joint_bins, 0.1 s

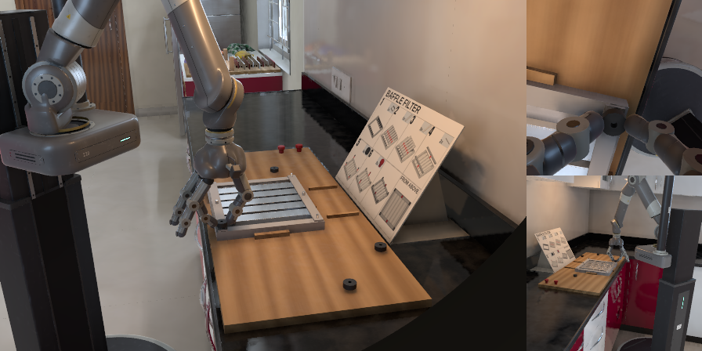R joints -35 29 -28 127 15 36 108, 465 62 72, -2 -3 -100, -62 -78 4, 19, tips 0 -22 176, 30 99 175, 0 20 178, -30 100 175. Torso joints 815. Base. Camera 1110 -828 586, -48 80 -36, 86 50 -3

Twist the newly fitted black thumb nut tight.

125 129 124 128 132 130 140 6 128 125 129 128 128 128 128 133 130 128 128 128 128 128 128 128
